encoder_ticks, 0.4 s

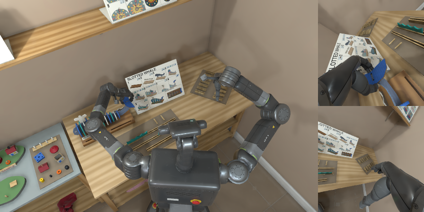R joints 112 38 -57 106 83 -115 63, 408 -157 517, 0 0 -100, 100 0 0, 96, tips 15 -12 123, 21 106 124, 4 106 125, -13 107 122, -28 104 102. L joints 77 52 -74 55 110 -64 -66, 593 399 165, 10 6 -99, -53 85 0, 40, tips 15 -17 124, 23 -72 125, 6 -70 125, -10 -43 55, -22 -42 51. Torso joints 322. Base. Camera -366 35 1360, 61 9 -79, 8 -100 -4
3319,2476,1399,3259,2990,739,2770,96,15,-12,123,21,106,124,4,106,125,-13,107,122,-28,104,102,2921,2644,1203,2675,3303,1319,1298,40,15,-17,124,23,-72,125,6,-70,125,-10,-43,55,-22,-42,51,322,0,0,2048

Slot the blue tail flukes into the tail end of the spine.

3319,2476,1399,3259,2990,739,2770,96,15,-12,123,21,106,124,4,106,125,-13,107,122,-28,104,102,2932,2596,1209,2569,3329,1247,1273,25,15,-29,123,23,-66,124,6,-64,123,-10,-43,56,-22,-42,51,322,0,0,2048
